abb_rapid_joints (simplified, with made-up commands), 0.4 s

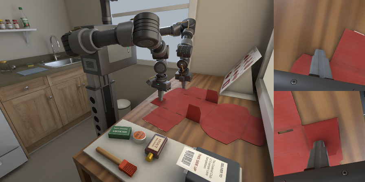R joints 99 -7 -116 105 -60 2 121, 404 28 27, 0 3 -100, -98 19 0, 0. L joints 100 28 -127 114 -73 -7 81, 457 308 14, 1 28 -96, 100 -4 0, 0. Torso joints 749. Base. Camera 733 -659 431, -54 73 -42, 82 58 -5
T_ROB_R: MoveAbsJ [99.3,-7.1,-115.7,104.8,-60.3,1.7,121.1], v10, fine, tool0;
T_ROB_R: g_MoveTo 0.0;
T_ROB_L: MoveAbsJ [100.3,28.2,-127.3,113.9,-73.0,-7.1,80.8], v10, fine, tool0;
T_ROB_L: g_MoveTo 0.0;
Set_torso [749.2];
Set_base [0.0,0.0,0.0];

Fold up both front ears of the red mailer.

T_ROB_R: MoveAbsJ [97.5,-7.1,-116.8,103.4,-59.6,0.5,119.7], v30, fine, tool0;
T_ROB_R: g_MoveTo 0.4;
T_ROB_L: MoveAbsJ [99.7,28.2,-127.3,113.1,-72.3,-7.0,80.0], v10, fine, tool0;
